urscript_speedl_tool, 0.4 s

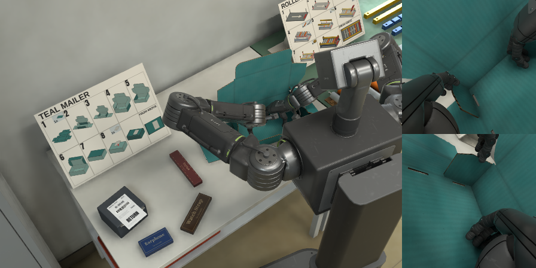R 216 1377 1216, -1 100 1, -92 -1 40, 57, tips 11 4 104, 17 74 105, 3 73 105, -11 75 102, -23 76 91. L 99 1323 1133, 2 100 -3, 36 -3 -93, 81, tips 13 31 89, 18 -110 90, 3 -113 89, -11 -111 87, -26 -106 69. Base. Camera 1391, -4 76 65, 100 5 0

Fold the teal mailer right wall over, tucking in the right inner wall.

speedl(in_tool([0.000, 0.000, 0.000, 0.00, 0.00, 0.00]), a=5) # right
rq_move(83) # right
set_thumb([0.000, -0.003, 0.002]) # right
set_index([0.000, 0.000, 0.000]) # right
set_middle([0.000, 0.003, -0.001]) # right
set_ring([0.000, 0.000, 0.000]) # right
set_little([0.000, 0.000, 0.000]) # right
speedl(in_tool([0.015, -0.008, 0.010, 0.14, 0.01, -0.20]), a=5) # left
rq_move(0) # left
set_thumb([0.000, 0.000, 0.000]) # left
set_index([0.000, 0.000, 0.000]) # left
set_middle([0.000, 0.005, 0.003]) # left
set_ring([0.000, 0.000, 0.000]) # left
set_little([0.000, 0.000, 0.000]) # left
set_base([0.000, 0.000, 0.000])
